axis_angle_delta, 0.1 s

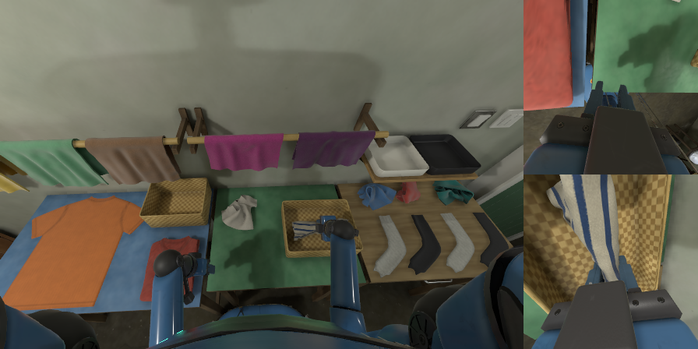R 461 -280 857, 48 0 -88, 88 -2 48, 30. L 301 187 882, 14 -26 -96, -4 -97 26, 29. Base. Head -3 52. Camera 106 -4 1684, 62 -3 -78, -5 -100 0

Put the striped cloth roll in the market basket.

right position: -0.1 0.1 -1.7; rotation: 0.27 -0.96 0.00 1.6; gripper: 2.8
left position: 0.0 0.0 0.0
base: 0.0 0.0 0.0
